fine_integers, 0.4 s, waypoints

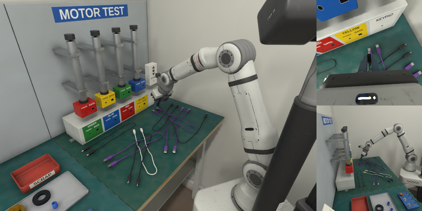R 664 197 84, 49 14 -86, 28 -96 0, 11. Base. Camera -269 484 616, 83 -26 -49, -30 -95 0
66363,19720,8425,-29363,-4164,-7990,1062,0,0,0

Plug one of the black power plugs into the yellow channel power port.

68959,26267,6563,-27812,-8088,-7663,37,24,0,1
